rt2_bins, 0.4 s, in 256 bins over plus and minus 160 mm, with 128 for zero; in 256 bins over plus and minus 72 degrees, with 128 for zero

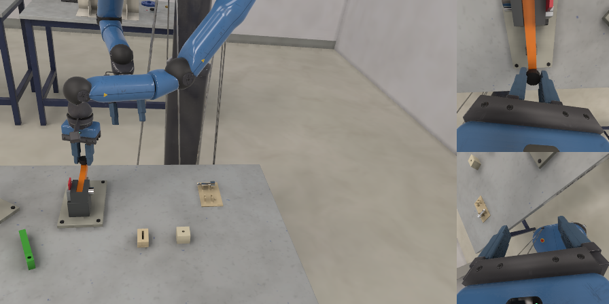R 251 -114 136, 49 29 -82, -2 -94 -35, 94. L 487 -161 114, 0 0 -100, 12 -99 1, 27. Base. Camera 1389 339 827, -84 -7 -54, -16 98 13

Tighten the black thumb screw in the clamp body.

0 128 128 128 128 128 128 0 128 128 128 128 128 70 156 128 128 128
